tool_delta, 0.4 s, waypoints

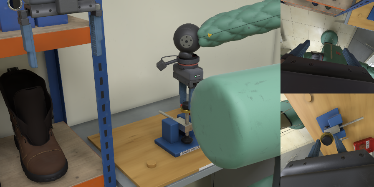R 134 431 1011, 0 100 0, -38 0 92, 46. L -140 152 600, 0 100 0, 86 0 52, 110. Base. Camera 1515, -1 36 93, 100 4 0

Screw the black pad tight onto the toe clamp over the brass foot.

R501499479500500500562 L500500500500500500500 B500500500
